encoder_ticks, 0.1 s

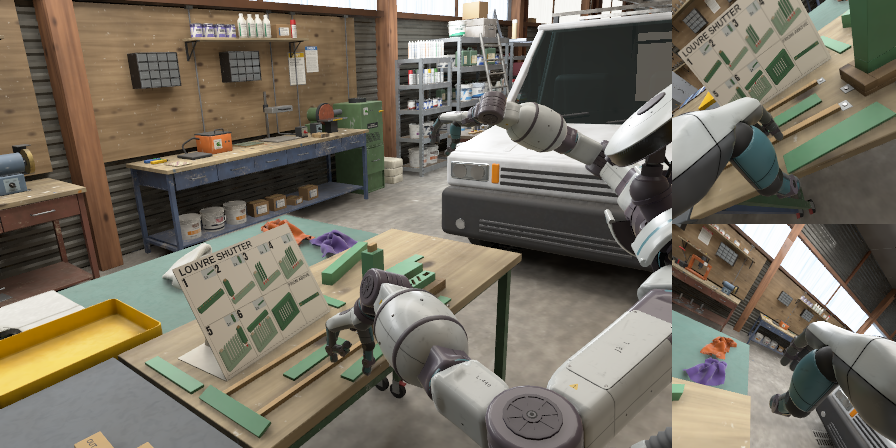R joints 146 87 -88 110 -135 78 -126, 686 -658 425, 39 -30 -87, 70 -52 49, 57, tips 22 19 153, 29 96 155, 6 97 155. L joints 96 56 -69 112 54 -66 42, 757 204 44, 1 -1 -100, -96 27 -1, 48, tips 22 -11 153, 21 -105 154, 9 -54 93. Torso joints 396. Base. Camera 385 1165 708, 36 -89 -30, -93 -36 -6
3707,3037,1050,3299,512,2935,618,57,22,19,153,29,96,155,6,97,155,3144,2681,1264,3321,2664,1293,2522,48,22,-11,153,21,-105,154,9,-54,93,396,0,0,2048

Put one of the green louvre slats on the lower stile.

3707,3037,1050,3299,512,2935,618,57,22,19,153,29,96,155,6,96,155,3136,2679,1262,3318,2656,1300,2523,39,23,-18,143,23,-98,144,9,-55,93,396,0,0,2048
